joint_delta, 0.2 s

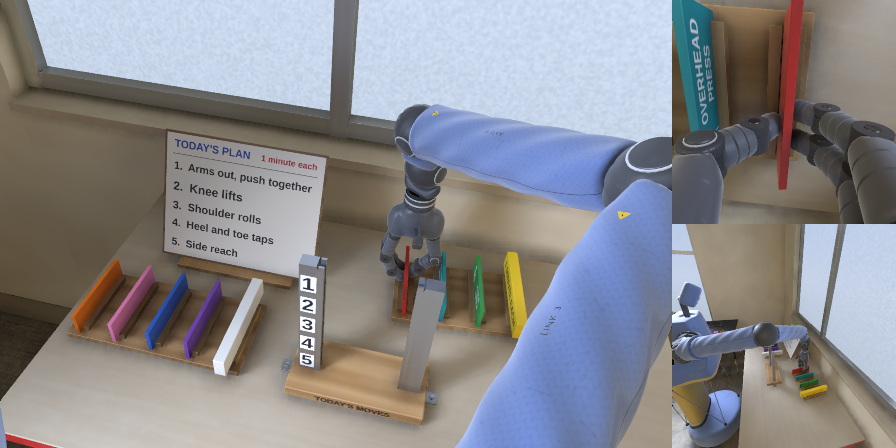R joints 113 28 -126 86 -67 21 52, 880 -232 56, 0 0 -100, -7 100 0, 2, tips 0 -12 176, 15 13 178, -15 13 178. Torso joints 516. Camera 20 -217 900, 75 13 -65, 20 -98 5

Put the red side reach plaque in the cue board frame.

R512501505501488509497498t500518491i500486494m500486494
